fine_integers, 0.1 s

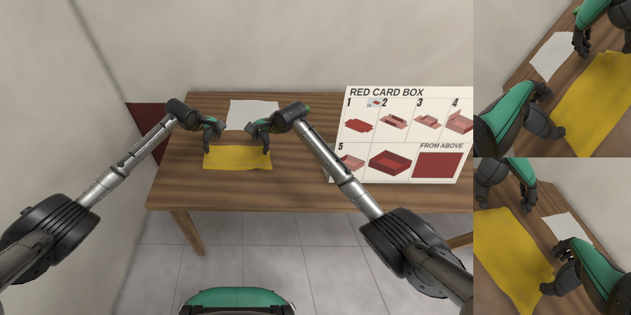R 603 -87 847, 1 -1 -100, 94 35 1, 65, tips 15 7 125, 21 87 125, 4 87 125, -12 86 122, -27 88 109. L 612 89 847, 1 0 -100, -93 36 -1, 71, tips 15 -4 125, 21 -90 125, 4 -90 125, -12 -91 121, -28 -93 108. Base. Head 0 42. Camera 132 0 1306, 66 0 -75, 0 -100 0
60287,-8706,84693,17827,25637,-68,6475,1455,699,12451,2082,8670,12547,437,8679,12524,-1230,8585,12228,-2741,8787,10928,61202,8899,84722,-17715,25903,-73,7149,1505,-379,12451,2076,-9042,12535,367,-9016,12498,-1233,-9120,12134,-2763,-9257,10797,0,0,0,-8,7337

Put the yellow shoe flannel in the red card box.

59412,-9002,85752,16112,26748,-50,7195,1466,326,12446,2078,9060,12537,441,9008,12520,-1225,9089,12208,-2711,9009,10918,61524,9298,85780,-15986,27011,-75,7153,1468,-329,12428,2125,-9101,12551,370,-9058,12585,-1226,-9100,12112,-2750,-9205,10778,-15,-2,0,-34,7337
